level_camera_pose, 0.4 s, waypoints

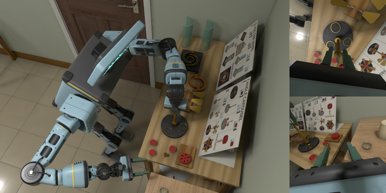R -83 1198 383, 94 27 19, 19 0 -98, 54. L 82 1153 656, 0 100 0, 98 0 -20, 28. Base. Camera 1311, -6 83 56, 100 7 0
R479800346594527519519500402054 L521788414500600500598500480028 B500500500

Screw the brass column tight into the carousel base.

R479800346594527518519500402054 L521788414500600500571500570028 B500501500
